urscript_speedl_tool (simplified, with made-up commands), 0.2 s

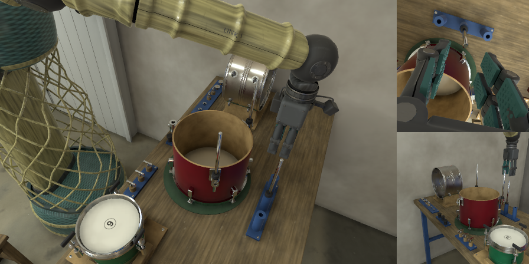R 217 478 450, -1 100 0, -46 -1 -89, 43. Base. Camera 1556, 1 70 71, 100 -2 0

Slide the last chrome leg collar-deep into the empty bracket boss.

speedl(in_tool([-0.003, 0.004, 0.087, 0.00, 0.00, 0.00]), a=5)
rq_move(165)
set_base([0.000, 0.000, 0.00])
